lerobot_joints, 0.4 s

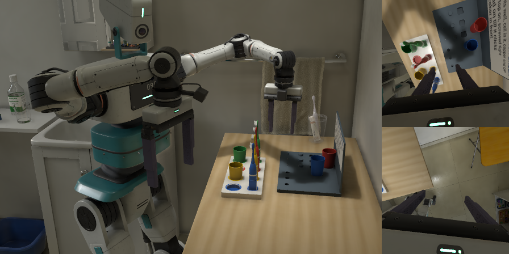R joints 126 49 -110 77 -69 103 -154, 497 -353 345, 0 0 -100, 0 -100 0, 128. L joints 116 61 -113 98 -77 89 -39, 460 351 208, -1 -1 -100, 96 29 -1, 66. Torso joints 380. Base. Camera 1112 -1115 816, -55 76 -35, 82 58 -4
{"right_j1.pos": 126.2, "right_j2.pos": 49.3, "right_j3.pos": -109.7, "right_j4.pos": 77.1, "right_j5.pos": -69.4, "right_j6.pos": 103.4, "right_j7.pos": -153.8, "right_grip.pos": 100, "left_j1.pos": 115.8, "left_j2.pos": 61.1, "left_j3.pos": -112.7, "left_j4.pos": 97.7, "left_j5.pos": -77.3, "left_j6.pos": 88.8, "left_j7.pos": -39.4, "left_grip.pos": 52, "t1.pos": 380.0, "forward.pos": 0.0, "left.pos": 0.0, "turn_left.pos": 0.0}

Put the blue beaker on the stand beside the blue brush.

{"right_j1.pos": 126.3, "right_j2.pos": 49.2, "right_j3.pos": -109.7, "right_j4.pos": 76.9, "right_j5.pos": -69.4, "right_j6.pos": 103.5, "right_j7.pos": -153.9, "right_grip.pos": 100, "left_j1.pos": 111.2, "left_j2.pos": 55.2, "left_j3.pos": -116.7, "left_j4.pos": 79.9, "left_j5.pos": -76.3, "left_j6.pos": 83.5, "left_j7.pos": -17.2, "left_grip.pos": 52, "t1.pos": 378.6, "forward.pos": 0.0, "left.pos": 0.0, "turn_left.pos": 0.0}
